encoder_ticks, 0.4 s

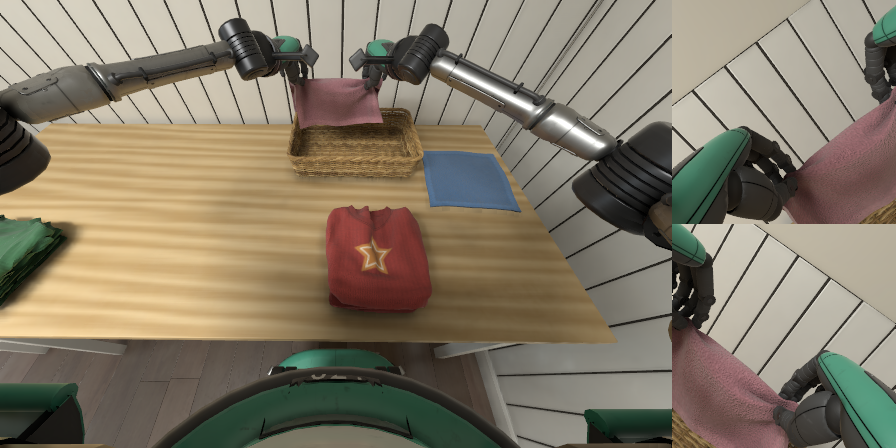R joints 84 31 -74 76 35 -41 51, 737 -80 237, 47 16 -87, 85 17 49, 2, tips 15 43 122, 17 60 126, 4 60 126, -13 52 122, -28 54 109. L joints 98 32 -95 76 39 -36 63, 740 88 243, 47 -14 -87, -86 16 -49, 0, tips 20 -46 121, 24 -62 126, 3 -58 125, -12 -54 121, -27 -56 109. Torso joints 256. Base. Head 0 49. Camera 125 -2 498, 57 0 -82, 0 -100 0
3003,2398,1203,2917,2446,1582,2623,2,15,43,122,17,60,126,4,60,126,-13,52,122,-28,54,109,3164,2417,968,2915,2495,1642,2766,0,20,-46,121,24,-62,126,3,-58,125,-12,-54,121,-27,-56,109,256,0,0,2048,2047,2602

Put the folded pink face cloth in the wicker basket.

3003,2393,1202,2916,2441,1578,2626,0,19,69,108,19,38,117,5,48,121,-13,51,122,-28,54,109,3163,2421,968,2915,2497,1647,2765,0,19,-70,108,20,-41,117,4,-49,120,-12,-55,121,-27,-55,109,256,2,-53,2045,2047,2601
